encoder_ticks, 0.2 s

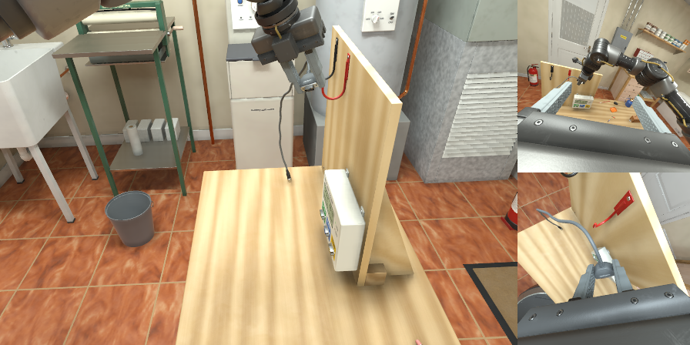R joints 112 5 -117 51 -73 9 100, 748 -188 365, 41 -15 -90, 52 -77 37, 31. L joints 115 45 -64 142 -52 -20 -27, 437 60 611, 59 -79 -17, -78 -61 13, 110. Torso joints 791. Camera 295 -626 619, 49 65 -59, 78 -62 -4
3323,2104,718,2627,1213,2150,3183,31,3351,2566,1318,3664,1452,1817,1739,110,791

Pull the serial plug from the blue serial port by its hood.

3293,2059,688,2459,1222,2196,3177,0,3350,2567,1319,3664,1453,1818,1737,110,791
